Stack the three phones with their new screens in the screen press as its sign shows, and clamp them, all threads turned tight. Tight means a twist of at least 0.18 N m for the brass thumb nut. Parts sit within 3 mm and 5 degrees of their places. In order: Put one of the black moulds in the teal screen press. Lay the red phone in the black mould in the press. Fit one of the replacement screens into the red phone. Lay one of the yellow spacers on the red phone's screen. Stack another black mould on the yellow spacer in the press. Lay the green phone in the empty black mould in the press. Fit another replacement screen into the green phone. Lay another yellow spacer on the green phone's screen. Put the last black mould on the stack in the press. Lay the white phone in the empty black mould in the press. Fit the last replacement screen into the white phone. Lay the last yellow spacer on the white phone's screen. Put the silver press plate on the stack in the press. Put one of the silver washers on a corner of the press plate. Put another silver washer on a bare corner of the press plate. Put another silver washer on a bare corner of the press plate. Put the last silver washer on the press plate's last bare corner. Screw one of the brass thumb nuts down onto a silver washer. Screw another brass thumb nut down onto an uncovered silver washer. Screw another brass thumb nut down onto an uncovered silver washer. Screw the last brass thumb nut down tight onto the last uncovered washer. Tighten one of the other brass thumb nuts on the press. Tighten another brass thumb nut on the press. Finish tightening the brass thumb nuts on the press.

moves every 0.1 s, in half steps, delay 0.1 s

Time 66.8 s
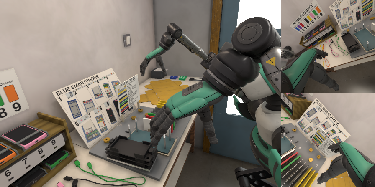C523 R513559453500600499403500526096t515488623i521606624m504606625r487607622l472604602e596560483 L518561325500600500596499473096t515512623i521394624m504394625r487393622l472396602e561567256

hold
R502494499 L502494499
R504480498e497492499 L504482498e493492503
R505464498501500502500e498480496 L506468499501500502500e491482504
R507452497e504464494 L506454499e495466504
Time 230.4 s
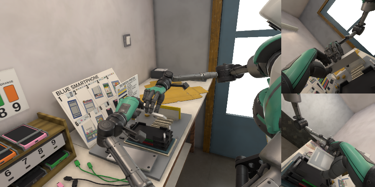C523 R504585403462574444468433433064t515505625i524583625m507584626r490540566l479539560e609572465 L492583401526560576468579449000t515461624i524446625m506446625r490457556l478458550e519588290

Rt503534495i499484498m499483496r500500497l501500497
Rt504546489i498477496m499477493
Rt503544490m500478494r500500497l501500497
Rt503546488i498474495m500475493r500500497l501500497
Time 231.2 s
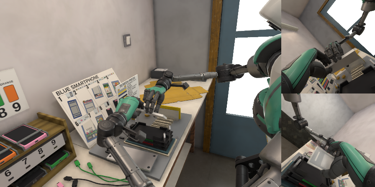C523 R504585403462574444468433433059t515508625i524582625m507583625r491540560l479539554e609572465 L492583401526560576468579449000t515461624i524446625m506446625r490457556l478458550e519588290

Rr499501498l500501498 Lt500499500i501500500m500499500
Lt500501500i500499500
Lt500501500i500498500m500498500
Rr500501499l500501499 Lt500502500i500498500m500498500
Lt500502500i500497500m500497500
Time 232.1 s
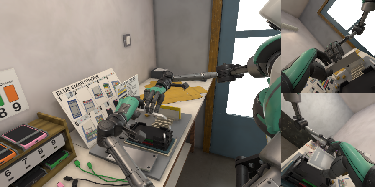C523 R504586403462574444468433433059t515508625i524582625m507582625r490542556l478541551e609572465 L492583401526560576468580449017t514469624i524438625m506437625r490459559l478459553e519588290

Lr500500504l501502503
Lr500500502l501501503
L497492488r500500502
L489478467498500501500r500500502
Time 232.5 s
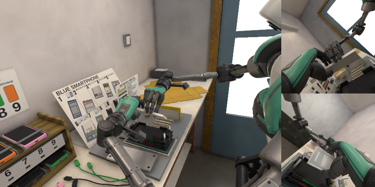C523 R504586403462574444468433433059t515508625i524582625m507582625r490543556l478542551e609572465 L492583401526560576468580449019t515470624i524436625m506436625r490459564l479461558e519588290

R501500497503500498500 L479474447489502505500l500500501
R500500496507500496500 L471484433476502507500r500501501l500500501e479452459
R498502492514500492500 L468498428466504509500r500501501
R494506490521500485500e475458508 L466504429462504511500
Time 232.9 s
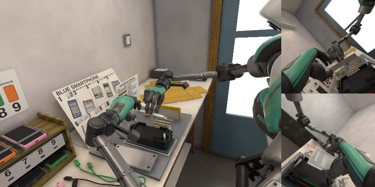C523 R504586402463576447467436431059t515508625i524582625m507582625r490543556l478542551e608571465 L487580390524568569464572441019t515470624i524436625m506436625r490459566l479461559e517583283

R493508488528500481500 L467508431462506511500
R493508488531502478500 L468508433462506511500
R493510485533502477500t505547488m498476494 L470508436462506511500
R493510485531500478500 L472508440464504510500
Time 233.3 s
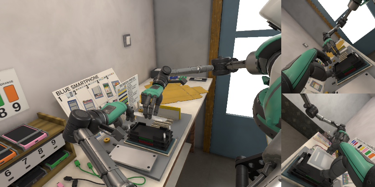C523 R503589400475589463459456420059t515508625i524582625m507582625r490543556l478542551e602563467 L480582375520586547457551426019t515470624i524436625m506436625r490460566l479461559e513573278

R492510486531500478500 L478506453472502508500
R493510485531500478500 L485504467483502506500
R493514485531502478500e452454480 L492502484490502504500
R494522487530502480500t501547487e452460475
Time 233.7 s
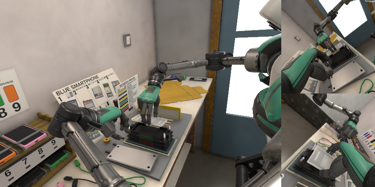C523 R503591398490598484454481413059t518507625i523582625m505582625r490543556l478542551e593554464 L476584365516593532453536419019t515470624i524436625m506436625r490460566l479461559e511568277

R495528491523500484500
R497534495
R499530498
hold
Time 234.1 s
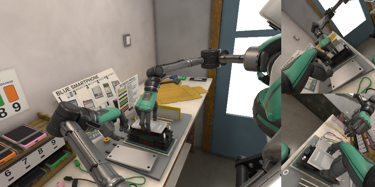C523 R502598397499600497452497412059t516507625i523582625m505582625r490543556l478542551e585549460 L476584365516594531453535419019t515470624i524436625m506436625r490460566l479461559e511567277

R503504501
hold
hold
R498502497501502502500
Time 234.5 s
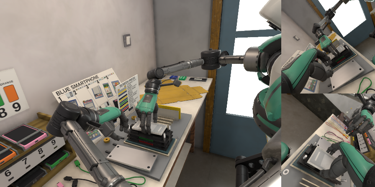C523 R502599397499600497452497412059t516507625i523582625m505582625r490543556l478542551e585550460 L476584365516594531453535419019t515470624i524436625m506436625r490460566l479461559e511567277

R497506495502504503500
R500510496t501547488m501477494
R501514497
R502516499
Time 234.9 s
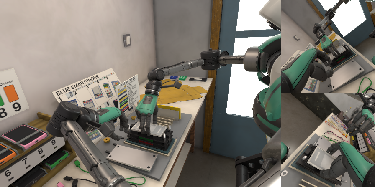C523 R502601396498600498451497413059t516508625i524582625m507582625r490543556l478542551e585551460 L476584365516594531453535419019t515470624i524436625m506436625r490460566l479461559e511567277

R500514500
R500510500
hold
hold
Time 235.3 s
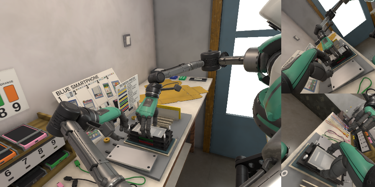C523 R501604396498600498451497413059t515507625i524582625m507582625r490543556l478542551e585552460 L476584365516594531453535419019t515470624i524436625m506436625r490460566l479461559e511567277

hold
Rt500525497i499487499m499488498
Rt501500500i500499500m500499500
Rt500499500i500501500m500501500
Rt500499500i500502500m500502500
Rt499499500i500502500m500502500
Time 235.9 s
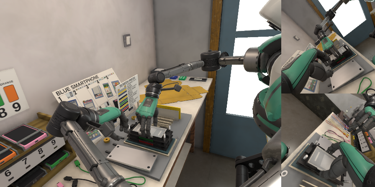C523 R501604396498600498451497413064t516504625i524583625m507583626r490543556l478542551e585552459 L476584365516594531453535419019t515470624i524436625m506436625r490460566l479461559e511567277

Rt500499500i500503500m500503500
Rt499494499i500508500m500508500r500500503l500499503
Rt499495499i500507500m500506499r500499504
Rt499497500i500503500m499503500r500498507l501498506
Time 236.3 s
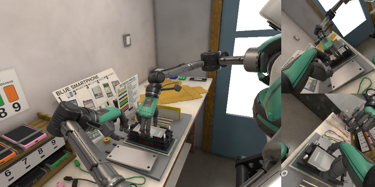C523 R501603396498600498451497413072t515502624i524589625m507589626r490542557l478541552e585552459 L476584365516594531453535419019t515470624i524436625m506436625r490460566l479461559e511567277

Rt500502500l500499503
Rt500504500r500500504
Rr500500502l500500502
Rt500502500r500500502
hold
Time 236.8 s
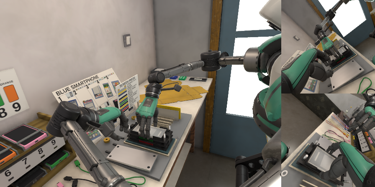C523 R501604396498600498451497413072t515503624i524590625m506590626r490541564l478540557e585552459 L476584365516594531453535419019t515470624i524436625m506436625r490460566l479461559e511567277

Rr500500502l501500502
R500486500t500499500i500501500m500501499r500499501 L503500505t500495500i500505500m501505500
R500462500 L509500515
R507436512498500501500m500501500e512470512 L520502537499500503500t500495500m500505500
R519422535493500504500e533470524 L533502562t501495499i499502500m500503499e492502521
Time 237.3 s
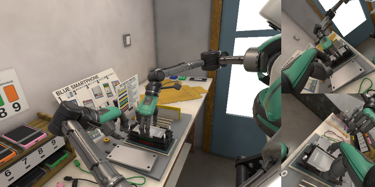C523 R501600396497600498451497413073t515503624i524591625m506591625r490540566l479540559e585551460 L477584366516594531453535419012t515467624i524440625m507440626r490460566l479461559e511568277

R533432562488500507500 L543504582500500504500t502486495i498506498m499506497r500500498l500499498
R546462587485500509500l500499500 L550504594501500506500t501497499i499502499m500502499r500500499l500499500
R554484600480500510500 L552504600500500507500t501493498i500504499m500504499r500500498l500500498
R555492605480500510500 L553504601500500507500t501491496i500505498m500505498r500500497l501500498
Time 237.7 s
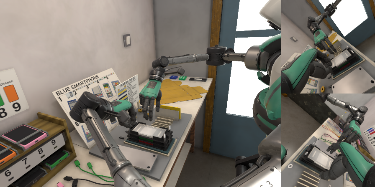C523 R507588407493599491451488413073t515503624i524591625m506591625r490540566l479539559e596548467 L484585381514594531452533419000t516457622i523445624m506445623r490460565l479461558e509569284

R554492603480498510500e591514526 L552504600i499505498
R555494602480498510500e584508519 L552506597501498506500t499508503i500497501m500496502r500500502l500500502
R554492603480500510500 L552506597501498506500r500500502l500500502
R554494603480500510500 L552504597501500506500r500500502e497496568
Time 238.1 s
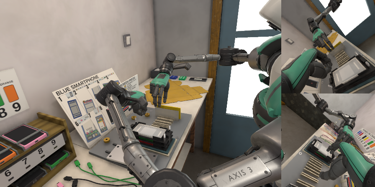C523 R518586428485596477454472416073t515503624i524591625m506591626r490540566l479539559e616552473 L495586402510595530451531419000t516455621i523445624m506447623r490460563l479461557e507571297

R554494603480500510500 L551504598501500506500r500500501l500500501e499494571
R554494603480498510500 L551504598501500506500e502494576
R553494601480498510500 L551508598501500506500t500501500r500500501e509496579
R553494601480500510500 L551508598e514494580
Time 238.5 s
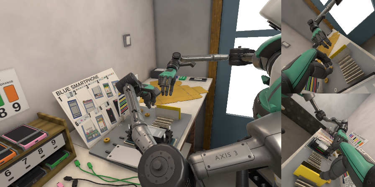C523 R529584448477590464456457421073t515503624i524591625m506591626r490540566l479539559e629553473 L505587422506595530449529419006t515463625i523443625m506443625r490460565l479461559e507570312

R548494590482500509500 L547522593501498506500
R538496570485500507500 L543546582
R525496548490498504500 L532560560
R515498528494498501500 L514562531501500502500
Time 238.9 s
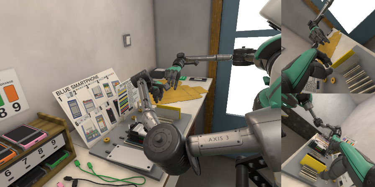C523 R539582467471583452460444427073t515503624i524591625m506591626r490540566l479539559e633554473 L515592441503595531448528419006t515464624i523443625m506443625r490460566l478461559e511570328

R507498512 L504548510
R502498503500500500500 L499524498
hold
R500500500
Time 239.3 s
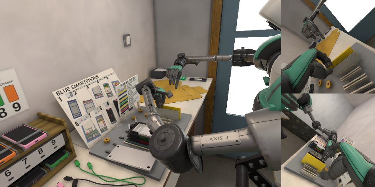C523 R541582471470581450461442429073t515503624i524591625m506591626r490540566l479539559e633555473 L517602446502595531448527419007t515464624i523443625m506443625r490460566l478461559e514574331

L500500500
hold
hold
R499500498
hold
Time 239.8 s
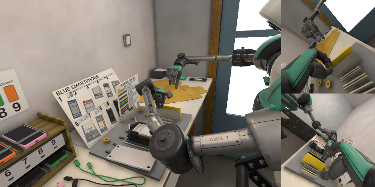C523 R541582471470581450461442428073t515503624i524591625m506591626r490540566l479539559e632555473 L517602446502595531448527419007t515464624i523443625m506443625r490460566l478461559e514574331

hold
hold
L500508500
L500518500
L502522499
